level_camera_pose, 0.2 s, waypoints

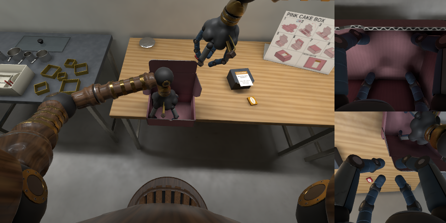R 159 466 531, -19 97 12, -77 -23 60, 40, tips 0 -30 179, 29 0 179, 0 30 179, -29 0 179. L -13 789 469, 0 100 0, -74 1 -68, 121, tips 0 70 179, 70 0 179, 0 -70 179, -69 0 179. Base. Camera 810, 0 86 51, 100 0 0
R540616383481597512423477560040t500500500i500500500m500500500r500500500 L497697367500600500426501432121t500500500i500500500m500500500r500500500 B500500500

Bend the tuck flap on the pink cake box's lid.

R529616386496599514430488570030t500506500i494500500m500495500r506500500 L497701367500600500426500432124i500497502m499497500r496496501
